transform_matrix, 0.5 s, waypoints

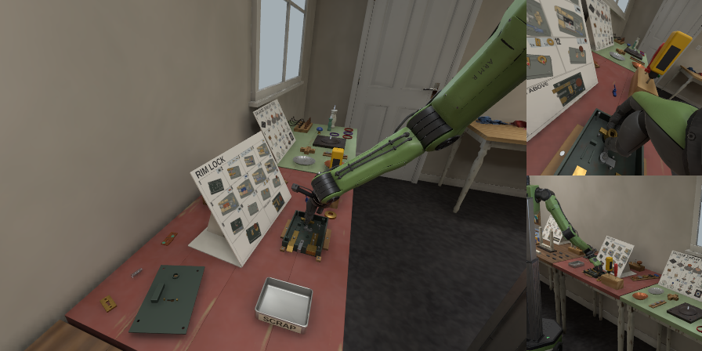R 200 -557 32, 14 -11 -98, -59 -81 0, 12, tips 16 33 124, 24 60 125, 7 60 125, -10 42 56. Base. Camera 557 70 550, -25 -85 -45, -96 27 3
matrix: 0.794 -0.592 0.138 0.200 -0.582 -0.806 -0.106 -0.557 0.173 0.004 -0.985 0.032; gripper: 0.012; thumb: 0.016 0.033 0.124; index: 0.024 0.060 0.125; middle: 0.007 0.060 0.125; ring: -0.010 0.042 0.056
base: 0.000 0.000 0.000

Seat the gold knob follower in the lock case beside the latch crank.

matrix: 0.794 -0.592 0.137 0.198 -0.582 -0.806 -0.107 -0.560 0.174 0.005 -0.985 0.028; gripper: 0.000; thumb: 0.017 0.046 0.120; index: 0.023 0.053 0.123; middle: 0.006 0.053 0.122
